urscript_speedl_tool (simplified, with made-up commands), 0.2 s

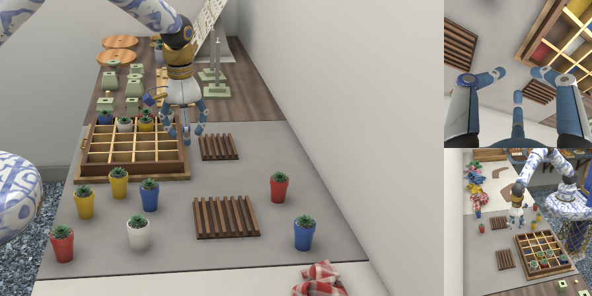R -75 518 1133, 7 100 3, -13 -2 99, 50, tips 0 -33 146, 29 16 147, -29 17 147. Base. Camera 639, 1 44 90, 100 -2 0

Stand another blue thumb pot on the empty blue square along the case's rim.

speedl(in_tool([-0.161, -0.216, 0.009, -0.03, -0.10, 0.27]), a=5)
rq_move(165)
set_thumb([0.000, 0.000, 0.000])
set_index([0.000, 0.000, 0.000])
set_middle([0.000, 0.000, 0.000])
set_base([0.000, 0.000, 0.00])
